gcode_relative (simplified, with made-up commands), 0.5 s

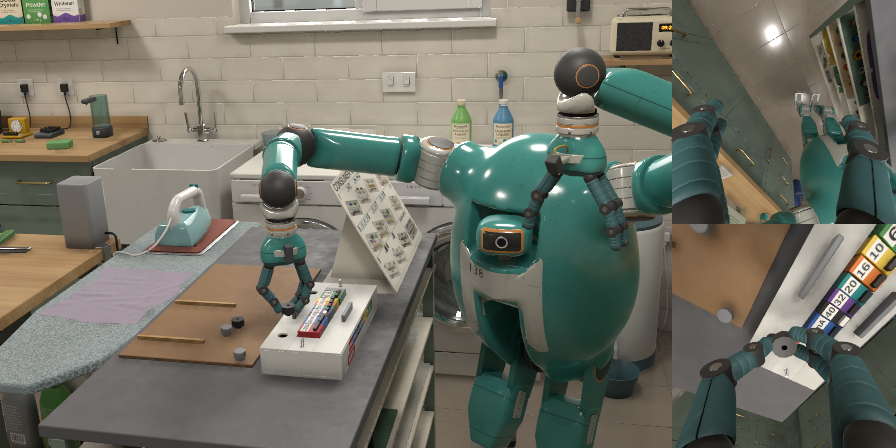R 498 -251 1003, 0 1 -100, -90 44 1, 17, tips 0 -19 145, 12 14 147, -12 17 147. L 409 305 1242, 0 0 -100, 0 -100 0, 126, tips 0 75 145, 12 -74 147, -12 -74 147. Base. Camera 1508 882 1647, -68 -67 -30, -69 72 -5

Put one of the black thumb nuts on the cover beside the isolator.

T1 G91 G1 X35.0 Y76.6 Z-1.9 A0.1 B-0.1 C5.2 S2.4
